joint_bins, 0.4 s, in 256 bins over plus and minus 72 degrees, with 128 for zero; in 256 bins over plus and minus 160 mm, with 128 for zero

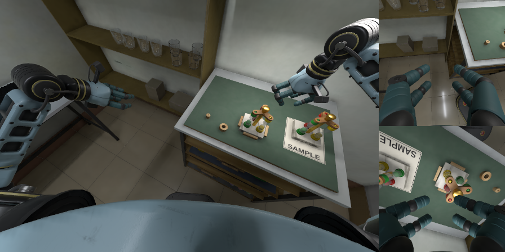R joints 69 66 -53 104 -97 104 123, 477 -333 201, 9 1 -100, -3 100 0, 36, tips 18 -26 111, 19 26 111, -19 26 110, -19 -26 110. L joints -2 60 16 133 -107 77 -87, 461 278 203, 58 -34 -74, -50 -86 0, 43, tips 19 29 131, 19 -30 131, -19 -29 131, -19 29 131. Torso joints 727. Base. Camera 123 5 553, 54 3 -84, 6 -100 0

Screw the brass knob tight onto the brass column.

120 158 132 143 135 111 94 83 128 128 128 128 128 128 128 128 128 128 128 128 128 128 128 128 128 128 128 97 128 128 128 128 128 128 128 128 128 128 128 128 128 128 128 128
